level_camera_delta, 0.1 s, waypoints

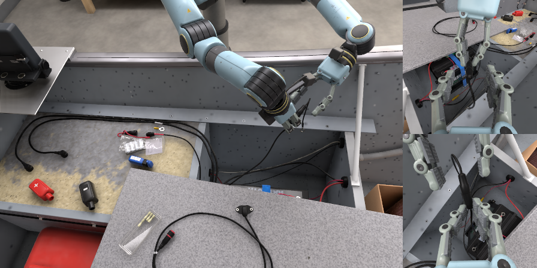R 175 670 469, 38 90 20, 50 -2 -86, 11. L 219 645 508, -67 46 -58, -66 0 75, 56. Camera 792, -9 83 56, 99 11 0

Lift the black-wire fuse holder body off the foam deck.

R502499502500500500489 L500500500488508489472
